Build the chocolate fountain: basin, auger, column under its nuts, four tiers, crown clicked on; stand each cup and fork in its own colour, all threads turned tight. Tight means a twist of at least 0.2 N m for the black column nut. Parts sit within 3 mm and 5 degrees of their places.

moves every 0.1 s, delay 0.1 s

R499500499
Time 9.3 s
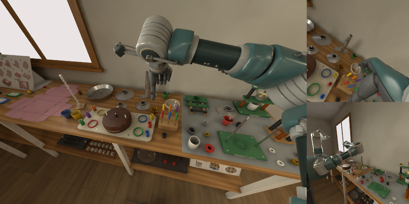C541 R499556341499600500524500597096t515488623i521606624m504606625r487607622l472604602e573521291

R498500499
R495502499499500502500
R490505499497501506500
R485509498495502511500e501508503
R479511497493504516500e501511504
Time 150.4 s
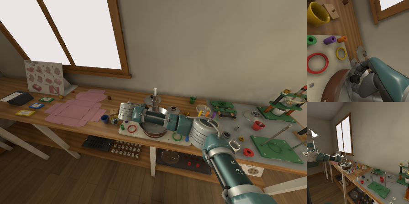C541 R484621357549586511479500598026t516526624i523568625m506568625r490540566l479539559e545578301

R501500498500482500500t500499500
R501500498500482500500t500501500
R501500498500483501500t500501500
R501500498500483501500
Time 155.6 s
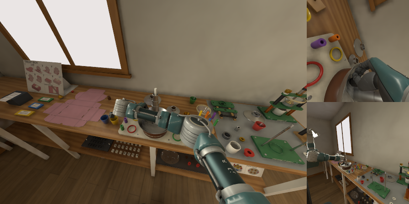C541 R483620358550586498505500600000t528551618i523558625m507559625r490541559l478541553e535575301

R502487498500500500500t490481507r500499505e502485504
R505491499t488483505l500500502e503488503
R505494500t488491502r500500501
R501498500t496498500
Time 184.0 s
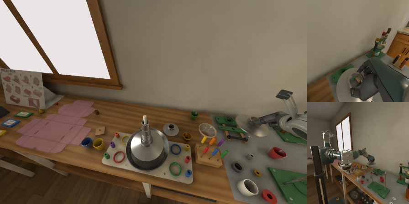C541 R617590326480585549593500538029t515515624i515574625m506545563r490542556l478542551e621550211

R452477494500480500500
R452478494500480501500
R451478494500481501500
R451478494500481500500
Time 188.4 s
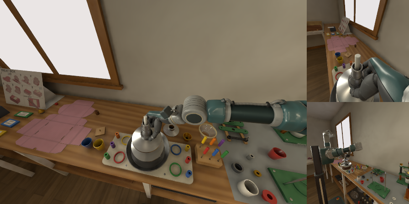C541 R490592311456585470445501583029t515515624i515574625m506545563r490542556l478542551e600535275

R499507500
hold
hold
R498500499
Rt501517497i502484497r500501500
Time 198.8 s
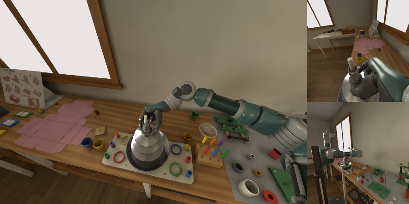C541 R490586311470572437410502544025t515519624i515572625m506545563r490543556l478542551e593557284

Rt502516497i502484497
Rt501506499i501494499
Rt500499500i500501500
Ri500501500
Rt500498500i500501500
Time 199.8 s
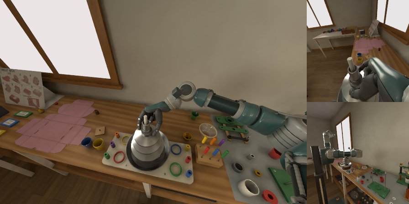C541 R490586311470572437410502544037t515511624i515581625m506544567r490542558l478541553e593557284

Rm500500506r500499507l500500503
Rl500500503
R499499500r500499503l500500502
R502492506m500500501r500500502
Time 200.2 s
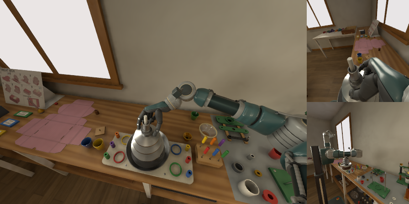C541 R490586311470572437410502544038t515510624i515583625m506544574r490540565l478540558e593557284

R505485512r500500501e497491503
R507481518l501500501
R506484523
R503501531
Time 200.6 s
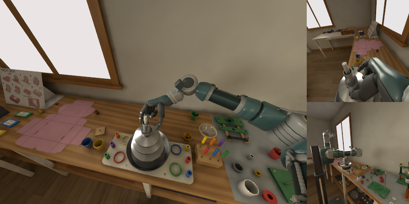C541 R493581316470572437410502544038t515510624i515583625m506544574r490540566l478540559e592554285

R499520537l500499501
R495534539e474516518
R492539537500500500500e472517517
R490542532
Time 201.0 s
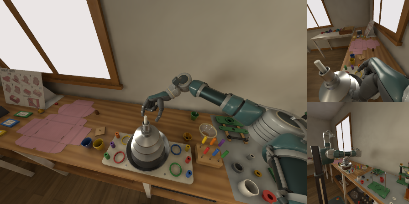C541 R492591333470572437410502544038t515510624i515583625m506544574r490540566l478539560e582560292

R490545528
R489547526
R489548523e465523511
R489549516e467523508
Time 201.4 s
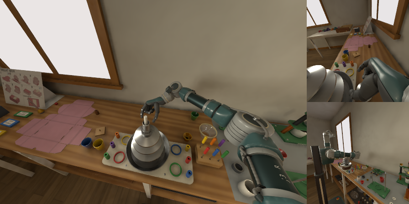C541 R488611345470571437410502544038t515510624i515583625m506544574r490540566l478539560e568570297

R490549510e471523503
R494543504e478522500
R497531501e485516499
R499516499e492508500
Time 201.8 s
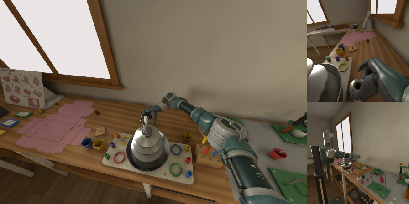C541 R486627347470571437410501544038t515510624i515583625m506544574r490540566l478539560e561577298

R499506498500500500500e496503500
R499500499e497499501
hold
hold
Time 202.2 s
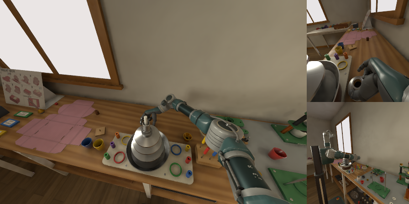C541 R486630348470571437410501544038t515510624i515583625m506544574r490540566l478539560e559579298

hold
hold
R499499499
hold
hold
R499499499
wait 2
R499507498t500505500i500495500
R499514498501500501500
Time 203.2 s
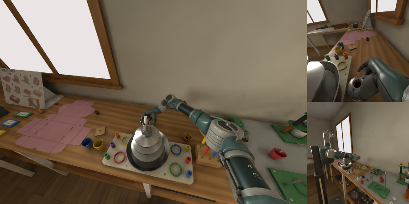C541 R486630348470571437410501544038t515510624i515583625m506544574r490540566l478539560e559579298

R499518499i500495500
R499517499t500504500i500495500
R499513499i500495500
R499508499t500504500i500495500
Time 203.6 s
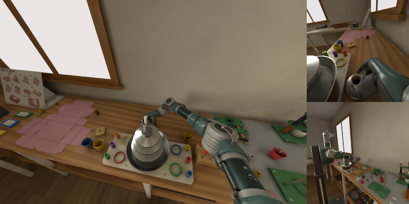C541 R486637347469572437410500544029t515516624i515576625m506544574r490540566l478539560e556583297

Rt500504500i500495500
Rt500504500i500495500
Rt500504500i500495500
Rt500501500i500499500
Rt501509498i501491498m500500499r500500499l501500499
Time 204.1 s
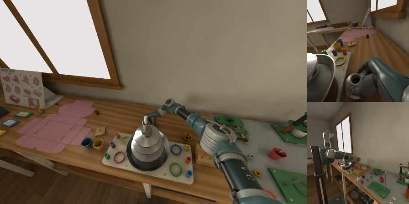C541 R486638348469572437410500544023t515520625i515571626m506544574r490540566l478539560e555584297

Rt501517496i502484495m500500497r500500497l501500497
Rt502521495i503479494
Rm500500497r500500497l501500497
R499498499t502522495i503480495m500500497r500500497l501501497
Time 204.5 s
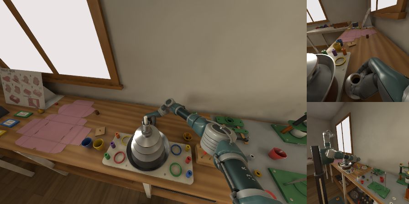C541 R486638347469572437410500544020t515521624i516569625m506544571r490540564l479539557e555584297

R499489499i502480494m500500497
R498477501m500500497r500500497l500500498
R497463507m500500497r500500497l500500498
R495455511e496475509
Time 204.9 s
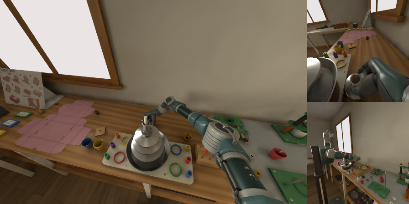C541 R485630349469572437410500544020t515521624i515569625m507544567r490540560l479540554e557580298

R494449510m500500497r500501497l500501498e498472508
R496447505e504473506
R499447496e514476501
R501447489t501521494m500501498r500501499l500501499e520474499
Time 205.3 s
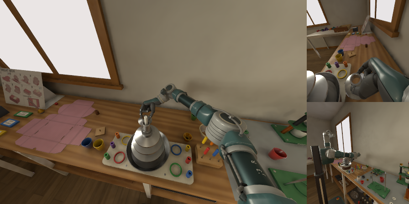C541 R484612352469572437410500544020t515521624i514569625m507544564r490541557l479541552e558571300

R502448483
R503449480
R503449479r499502499
R502450478e520474493
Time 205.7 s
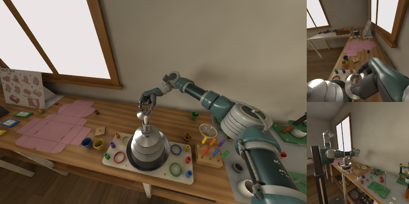C541 R485590345469572438410500544021t515522624i514569625m507545562r490542556l478541551e568561299

R502451476
R503452475499500500500
R503452473
R503455470e517477489
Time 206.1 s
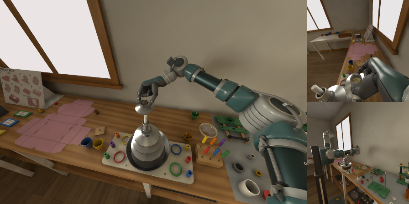C541 R487567334469572437410500544021t515522624i514569625m507545562r490543556l478541551e578548295

R504458465
R505462462
R505469458
R505476458e522488482
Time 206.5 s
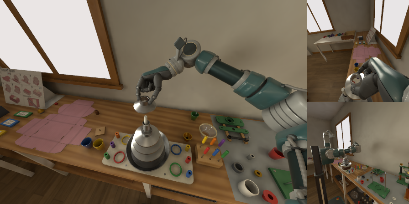C541 R489552319469572437410500544020t515522624i514569625m507545562r490543556l478541551e587540288

R503493469
R501508483
R499513494
hold
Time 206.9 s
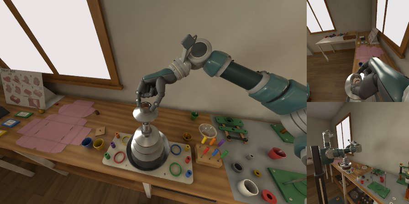C541 R490553311469571437410500544021t515522624i514569625m507545562r490543556l478541551e591540285

hold
hold
R498510498501500500500
R498522499t500521495i504479494
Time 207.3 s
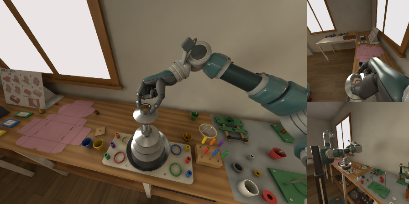C541 R490553310469571437410500544020t515522624i514569625m507545562r490543556l478541551e592541285

R498532499501500500500
R498534500e503516499
R498530499e505514497
R499523499e503510498
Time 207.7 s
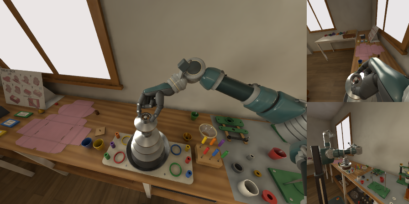C541 R490566310469572438410500544021t513521624i516569625m507545562r490543556l478541551e593547284

R499519499
R499519499
R499519499t504521495
R499518499
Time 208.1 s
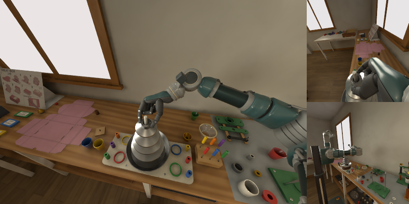C541 R490574310469572438410499544020t513522624i516570625m507545562r490543556l478541551e594551284

R499512499
hold
hold
Rt501516497i501484496
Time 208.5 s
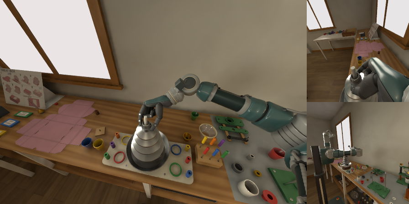C541 R490578310469572438410500544020t516522624i516569625m507545562r490543556l478541551e594554284

Rt500505499i500495499
Rt499500500i500501500
Rt500499500i501501500
Rt500498500i501501500
Rt500498500i501502500
Rt500494500i500506500m500500502r500499501l500499501
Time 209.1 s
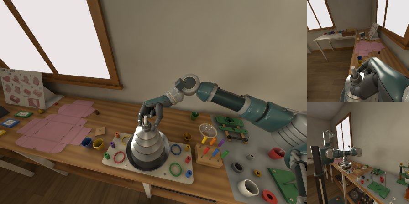C541 R490578310469572438410500544024t516519624i516572625m507545562r490543556l478541551e594554284

Rt499490500i499511500m500499506r500499502l501498503
Rt500489500i499512500m500498507r500498506l501498505
Rm500499507r500499504
Rm500500506r500499507
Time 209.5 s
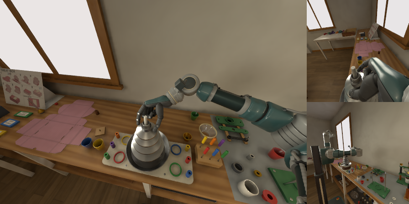C541 R490578310469572438410500544040t515509624i516584626m507543569r490541560l479539555e594554284

Rt500499500l500500502
R499498500r500499503
R502492505r500500502l500500502
R505485512r500500501
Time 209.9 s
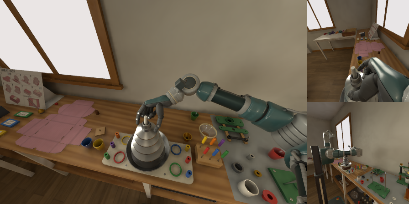C541 R490578311469572438410500544043t515507624i515586625m507544574r490540565l478539557e594554284

R509482517m500500501l501500502
R514484519500499500500
R523500519501496500500e501501500
R532519517501494500500e502510498
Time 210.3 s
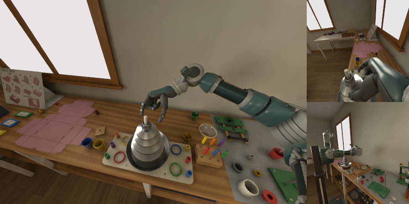C541 R496571318469572438410499543043t515507624i515586625m507544574r490540566l479539559e593552285

R537532514500492499500e503515497
R537536512500492499500
R536538511500492499500
R535538509501491500500
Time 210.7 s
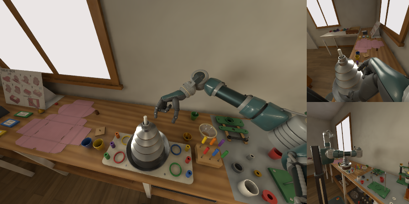C541 R511584324476572435406499534043t515507624i515586625m507544574r490540566l479539559e594557283

R534539508501491499500
R534540508501492499500e495513503
R534539509501492499500
R534540508501491499500
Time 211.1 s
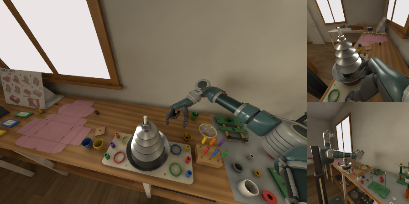C541 R526601328484573433402499522043t515507624i515586625m507544574r490540566l479539559e593564283

R534540508501491499500
R533540508500492499500
R533539508500492499500
R530538507501492499500
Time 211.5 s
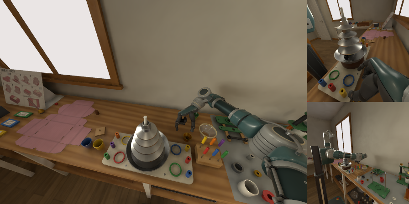C541 R543619332493573432400499509043t515507624i515586625m507544575r490540566l479539559e586572287

R520534504501495499500e479510512
R509527501
R502516499501499499500
hold
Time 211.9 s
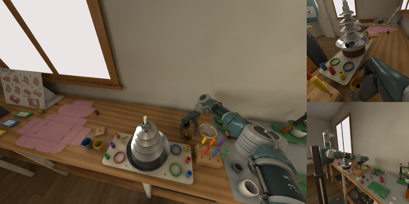C541 R549630333496574432400500505043t515507624i515586625m507544575r490540566l479539559e581575289

hold
hold
hold
R498508501t500502500i500497500
R498518502t500505500i500495500
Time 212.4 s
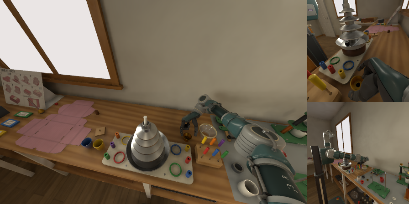C541 R549631333497574433400500504043t515507624i515586625m507544575r490540566l479539559e580576289

R498523501
R499521499t500504500i500495500
R499515498t500504500i500495500
R499510498i500495500
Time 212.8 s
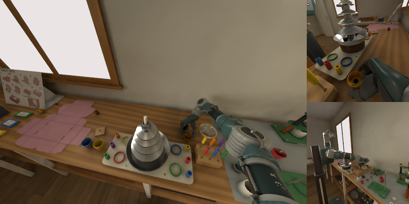C541 R549639334497574433400500505036t515512624i516581625m507544575r490540566l479539559e574580291

Rt500504500i500495500
R499501498t500504500i500495500
Rt500504500i500495500
Rt500504500i500495500
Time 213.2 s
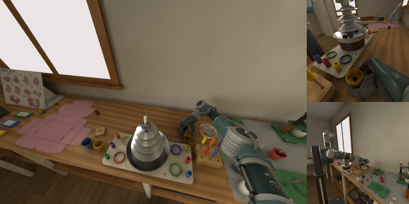C541 R549642334497574433400500504028t515516624i516574626m507544574r490540566l479539559e572581292

Rt500504500i500495500
Rt500504500i500495500
Rt500504500i500495500
Ri500496499
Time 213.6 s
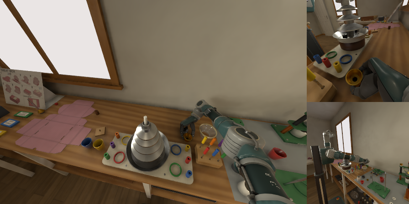C541 R549642334497574433400500504021t515520625i516569626m507544574r490540566l479539559e572581292

Rt500510498i501490497m500500497r500500498l500500499
Rt501516496i502485495r500500497l500500497
Rt501518496i502484495m500500497l501500497
Rt501519496i502483496m500500497r500500497
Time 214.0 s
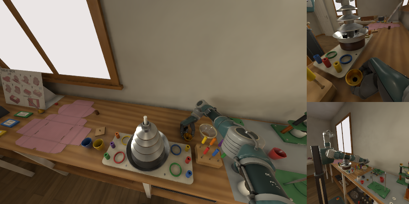C541 R549642334497574433400500504019t515521624i516567625m507544572r490540564l479539557e572581292

R498497499t501518496i502483495m500500497r500500497l501501498
R498488499m500500497l500500498
R496476498m500500497r500500497l500500498
R489465494500502500500m500500497l500500498e527484490
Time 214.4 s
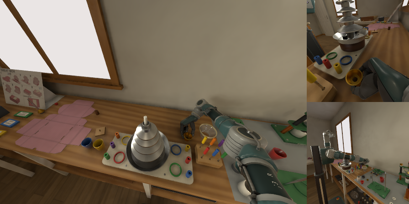C541 R549639334497574433400500504019t515522624i515567625m507544568r490540561l479540555e573581291

R480458490499504500500t502518496m500500497r500501497l500501498e530482488
R474454488499506500500e529481487
R471453488500506500500m500500497r500501498l500501498
R471452488500506500500
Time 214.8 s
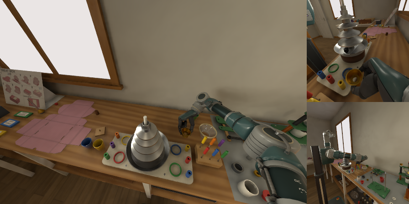C541 R541622331494574433400501510019t515522624i515567625m507544565r490541558l479540552e585573287

R471452488500507500500
R471453488500507500500m500501499r500501499l500501499e513482493
R471453488500507501500e510480496
R470452488500506501500
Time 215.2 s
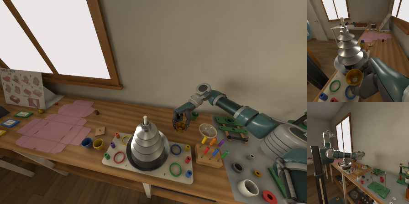C541 R529603326488574434402501519019t515522624i515567625m507544563r490542557l478541551e593566283

R470453488499506500500r499501499
R470453488499507500500
R470454488500507500500e501480501
R470453488500507500500e501477501
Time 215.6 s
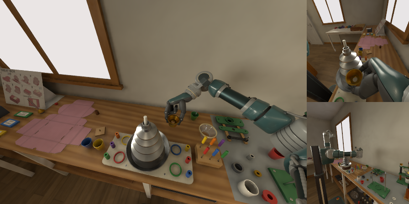C541 R515581321482574435404501529019t515522624i515567625m507545562r490542556l478542551e596556282

R469454487500506500500e499477501
R467456486500506501500e496479503
R466457486500507501500e495478503
R463461484500507500500
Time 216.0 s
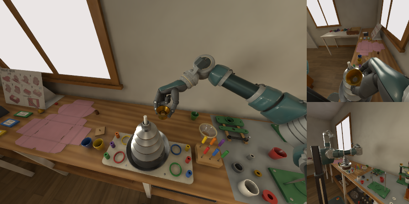C541 R504565316476574437407501536019t515522624i515567625m507545562r490542556l478542551e595548283

R463469483500507500500
R471487487500505500500
R482503492
R492509496
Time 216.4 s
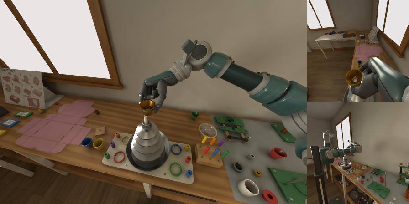C541 R491555311472574439410501544019t515522624i515567625m507545562r490542556l478542551e592541284

R497507498500501500500
hold
hold
hold
